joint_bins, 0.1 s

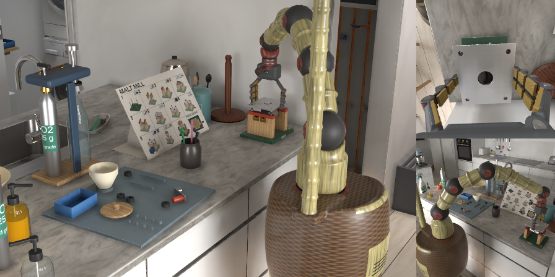R joints 44 34 21 63 0 63 44, 546 -504 134, 0 0 -100, 100 3 0, 119. Torso joints 254. Base. Camera -794 1714 990, 56 -75 -36, -80 -60 0

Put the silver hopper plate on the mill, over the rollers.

128 128 129 129 128 127 128 211 128 128 128 128
